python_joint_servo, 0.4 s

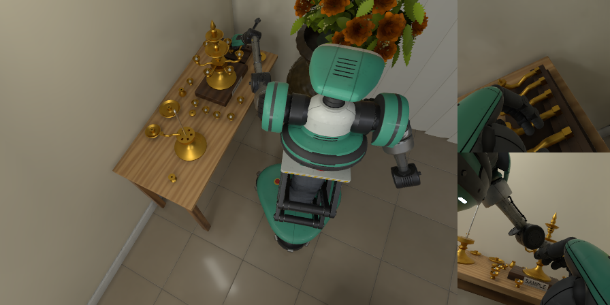R joints -19 29 3 134 113 -73 -60, 249 -59 881, -20 78 -59, 24 62 74, 96, tips 15 -12 123, 21 106 124, 4 106 125, -13 107 122, -28 104 102. L joints 62 14 7 42 -30 -65 74, 710 485 785, 28 3 -96, -21 -97 -9, 24, tips 15 -27 124, 24 -66 125, 6 -66 125, -10 -40 66, -22 -39 59. Torso joints 198. Base. Camera -587 169 2022, 42 17 -89, 20 -97 -9
right.servo_j([-0.332, 0.510, 0.054, 2.340, 1.966, -1.282, -1.043])
right.gripper.move(0.096)
right.move_thumb(0.015, -0.012, 0.123)
right.move_index(0.021, 0.106, 0.124)
right.move_middle(0.004, 0.106, 0.125)
right.move_ring(-0.013, 0.107, 0.122)
right.move_little(-0.028, 0.104, 0.102)
left.servo_j([1.088, 0.244, 0.115, 0.729, -0.532, -1.126, 1.287])
left.gripper.move(0.024)
left.move_thumb(0.015, -0.027, 0.124)
left.move_index(0.024, -0.066, 0.125)
left.move_middle(0.006, -0.066, 0.125)
left.move_ring(-0.010, -0.040, 0.066)
left.move_little(-0.022, -0.039, 0.059)
torso.move(0.198)
base.move(0.000, 0.000, 0.000)

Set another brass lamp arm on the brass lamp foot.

left.servo_j([1.100, 0.249, 0.105, 0.632, -0.548, -1.052, 1.339])
left.move_thumb(0.015, -0.028, 0.124)
left.move_little(-0.021, -0.039, 0.059)
